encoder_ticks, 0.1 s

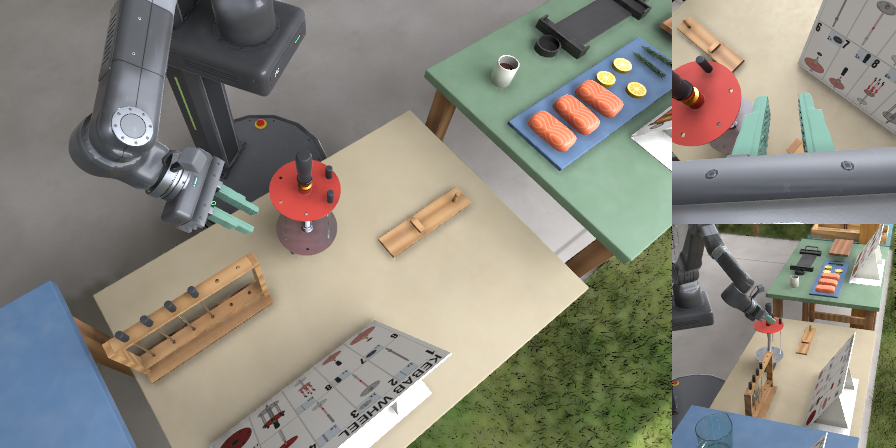R joints 72 47 59 48 75 81, 358 -551 364, 71 16 -69, 22 -98 0, 24. Torso joints 527. Base. Camera 587 -812 1000, -13 43 -89, 93 36 3
2871,2585,2722,2596,2903,2973,24,527,0,0,2048

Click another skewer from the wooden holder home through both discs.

2890,2574,2737,2599,2838,3027,24,527,0,0,2048
